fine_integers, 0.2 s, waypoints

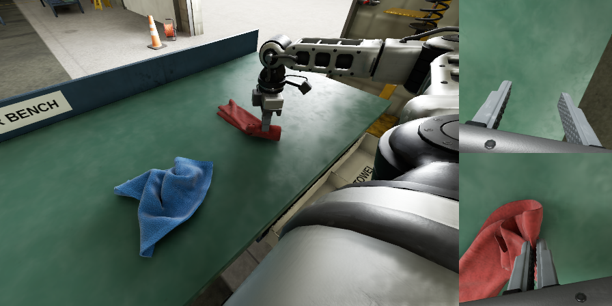R 375 -459 281, -1 0 -100, -75 67 1, 5. L 372 273 431, 0 0 -100, -100 -1 0, 59. Base. Head -43 46. Camera 99 -55 657, 51 -48 -72, -68 -73 0
37543,-45924,28138,12784,-28582,-123,532,37223,27272,43078,-22357,22062,50,5875,0,0,0,-7513,7992

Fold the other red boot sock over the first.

38286,-46200,29128,13817,-28073,-175,294,37220,27270,43056,-22359,22062,52,5875,-13,0,0,-7506,7994
